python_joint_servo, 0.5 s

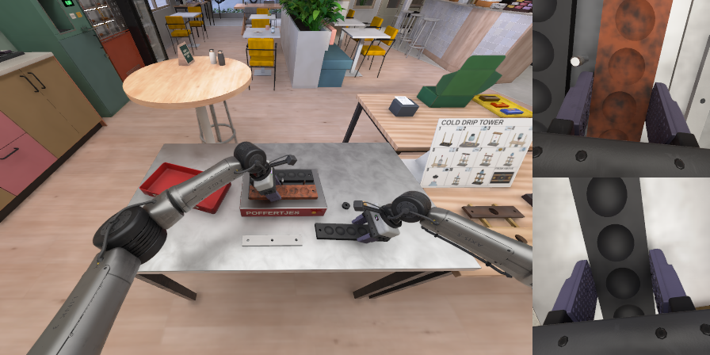R joints 74 64 -88 101 -79 64 -57, 497 -321 21, 2 40 -92, 100 -4 0, 53. L joints 74 13 -72 72 -95 78 -35, 612 -29 96, 1 -43 -90, -100 -1 0, 53. Torso joints 294. Base. Head 0 49. Camera 238 0 591, 66 0 -75, 0 -100 0
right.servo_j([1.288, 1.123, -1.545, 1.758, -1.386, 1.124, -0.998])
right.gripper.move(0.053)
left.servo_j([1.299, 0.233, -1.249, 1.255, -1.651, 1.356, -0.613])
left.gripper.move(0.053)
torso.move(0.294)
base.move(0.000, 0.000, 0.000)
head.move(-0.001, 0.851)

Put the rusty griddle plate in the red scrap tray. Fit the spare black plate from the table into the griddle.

right.servo_j([1.288, 1.122, -1.544, 1.756, -1.386, 1.124, -0.998])
right.gripper.move(0.043)
left.servo_j([1.350, 0.248, -1.231, 1.280, -1.635, 1.395, -0.542])
left.gripper.move(0.043)
